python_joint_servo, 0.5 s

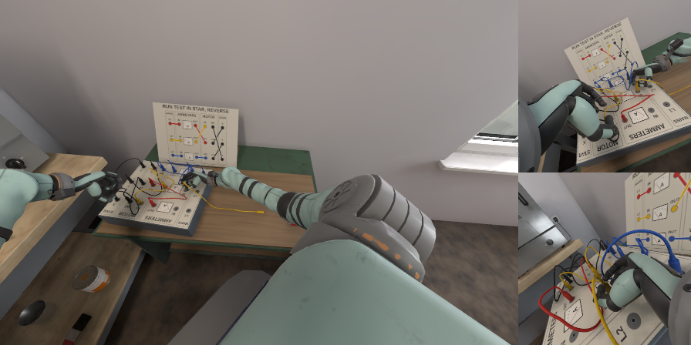R joints 26 23 -13 60 122 -39 4, 581 -167 117, 18 96 -23, 98 -20 -8, 2, tips 14 29 91, 15 51 92, 5 36 62. L joints 64 23 -40 61 98 -75 17, 584 3 239, -26 -27 -93, -72 69 0, 11, tips 14 -22 90, 14 -57 92, 6 -36 62. Torso joints 297. Base. Head -46 46. Camera 87 -59 698, 42 -50 -75, -72 -69 5
right.servo_j([0.446, 0.396, -0.234, 1.053, 2.123, -0.685, 0.064])
right.gripper.move(0.002)
right.move_thumb(0.014, 0.029, 0.091)
right.move_index(0.015, 0.051, 0.092)
right.move_middle(0.005, 0.036, 0.062)
left.servo_j([1.118, 0.395, -0.693, 1.062, 1.713, -1.304, 0.301])
left.gripper.move(0.011)
left.move_thumb(0.014, -0.022, 0.090)
left.move_index(0.014, -0.057, 0.092)
left.move_middle(0.006, -0.036, 0.062)
torso.move(0.297)
base.move(0.000, 0.000, 0.000)
head.move(-0.810, 0.802)

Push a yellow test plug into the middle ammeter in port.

right.servo_j([0.452, 0.383, -0.223, 1.027, 2.132, -0.698, 0.042])
right.gripper.move(0.000)
right.move_thumb(0.015, 0.035, 0.087)
right.move_index(0.017, 0.041, 0.088)
right.move_middle(0.005, 0.036, 0.060)
left.servo_j([1.119, 0.394, -0.693, 1.057, 1.714, -1.304, 0.299])
left.move_index(0.014, -0.056, 0.091)
left.move_middle(0.006, -0.037, 0.063)
head.move(-0.808, 0.801)
